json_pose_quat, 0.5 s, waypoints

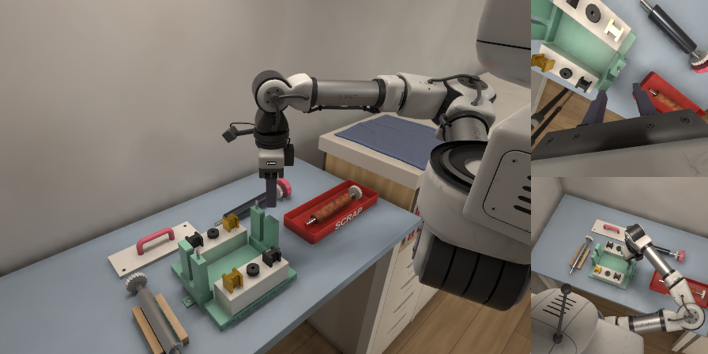R 620 -41 169, 0 -2 -100, 74 -67 1, 46. Base. Camera 182 360 555, 65 -57 -50, -66 -75 0
{"arm": {"position": [0.620, -0.041, 0.169], "rotation": [0.008, 0.913, 0.407, -0.003], "gripper": 0.046}, "base": [0.000, 0.000, 0.000]}

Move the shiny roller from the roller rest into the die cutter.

{"arm": {"position": [0.617, 0.145, 0.185], "rotation": [-0.001, 0.991, 0.131, -0.001]}}
